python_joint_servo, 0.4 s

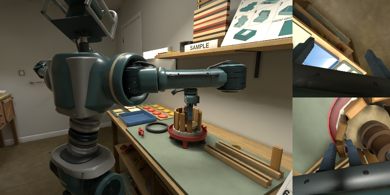R joints 92 64 -96 110 -91 86 -72, 425 -296 189, 0 -1 -100, 88 48 -1, 24. L joints 142 84 -113 125 -69 111 -137, 302 359 353, 0 0 -100, 0 100 0, 110. Torso joints 490. Base. Camera -351 -561 461, 80 56 -20, 57 -82 -2
right.servo_j([1.608, 1.111, -1.673, 1.925, -1.580, 1.508, -1.260])
right.gripper.move(0.024)
left.servo_j([2.487, 1.472, -1.979, 2.175, -1.200, 1.929, -2.387])
left.gripper.move(0.110)
torso.move(0.490)
base.move(0.000, 0.000, 0.000)

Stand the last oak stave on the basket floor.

right.servo_j([1.652, 1.120, -1.639, 1.927, -1.538, 1.571, -1.268])
right.gripper.move(0.030)
